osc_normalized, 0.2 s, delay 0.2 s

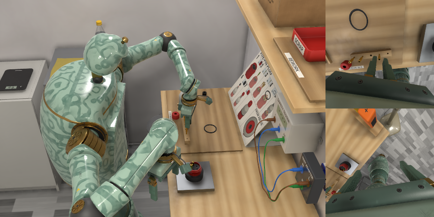R 334 -334 312, 0 0 -100, -50 -87 0, 110. L 408 194 99, -1 0 -100, -24 -97 1, 18. Base. Camera 386 -1090 1216, -6 78 -63, 100 6 -2

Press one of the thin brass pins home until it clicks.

[0.000, 0.000, 0.000, 0.000, 0.000, 0.000, -1.00, 0.019, -0.197, 0.052, 0.005, -0.010, 0.176, 0.75, 0.000, 0.000, 0.000]
